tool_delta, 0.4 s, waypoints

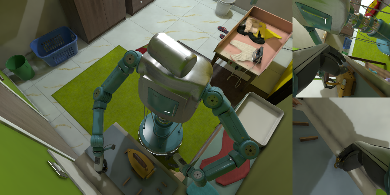R -248 1217 177, 20 98 -7, -28 -1 -96, 2, tips 15 39 124, 24 57 126, 6 56 125. L 146 1147 204, -54 84 3, 33 24 -91, 16, tips 16 -31 125, 24 -62 125, 6 -62 125. Base. Camera 1274, 1 87 49, 100 -1 0

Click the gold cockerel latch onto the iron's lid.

R533474449498500514498t503522490i498488496m500489495 L500500500500500500499t500500499i500501500m500499500 B500500500
